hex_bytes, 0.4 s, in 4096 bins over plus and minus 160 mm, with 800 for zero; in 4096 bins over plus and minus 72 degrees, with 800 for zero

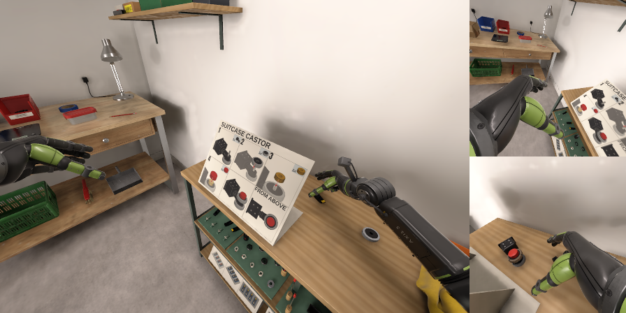R 307 482 515, -58 73 37, 55 0 84, 96, tips 15 -12 123, 24 105 124, 6 106 125, -10 40 66, -21 39 59. L -299 225 310, 55 66 52, 69 0 -72, 96, tips 15 12 123, 21 -106 124, 4 -106 125, -13 -107 122, -28 -104 102. Base. Camera 574, 0 56 83, 100 0 0

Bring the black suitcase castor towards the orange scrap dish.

92F8599D681C7D17E23B38038CD81080A71F80E7FF7318008008008008008008007FF7FE801800800800000800800800800800800800800800800800800800800800800800800
